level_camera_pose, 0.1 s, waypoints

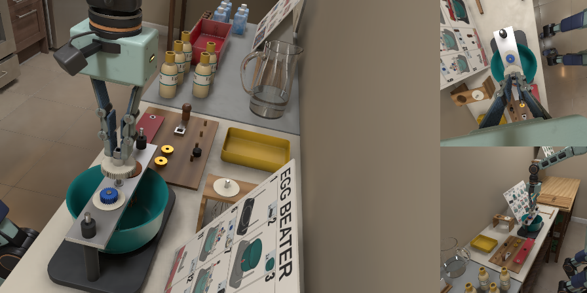R -106 350 449, 0 100 0, -99 0 17, 12. Base. Camera 1380, 9 59 80, 99 -15 0
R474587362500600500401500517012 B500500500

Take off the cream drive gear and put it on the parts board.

R475579365501600499401501516000
